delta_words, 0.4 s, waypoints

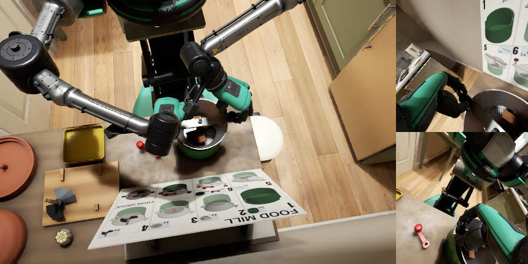R -83 661 274, 0 100 -1, -1 1 100, 17, tips 15 30 124, 24 62 125, 6 63 125, -10 43 56, -22 42 50. L 93 661 300, 1 100 0, -96 1 27, 17, tips 15 -31 124, 24 -61 125, 5 -64 125, -10 -43 56, -22 -42 51. Base. Camera 800, 0 93 36, 100 0 0

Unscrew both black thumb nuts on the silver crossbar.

R left 1 down 1 near 1 cw 1 open 4t500497500i500502500m500502500r500500500l500500501 L right 0 cw 1 open 3t500502500i500498500m500498500r500500500l501500500 B500500500
